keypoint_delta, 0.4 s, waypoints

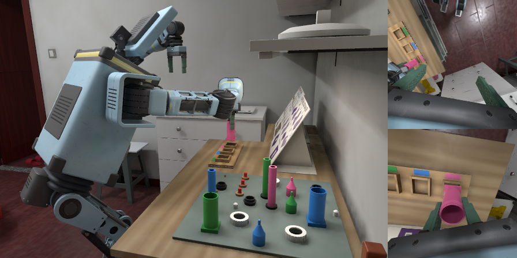R 179 350 1458, 0 100 1, -6 -1 100, 41. L -88 74 1559, 0 100 0, -60 0 80, 110. Base. Camera 476, -1 24 97, 100 3 0

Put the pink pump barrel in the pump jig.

R500509499501499509503500489 L500500500 B500500500
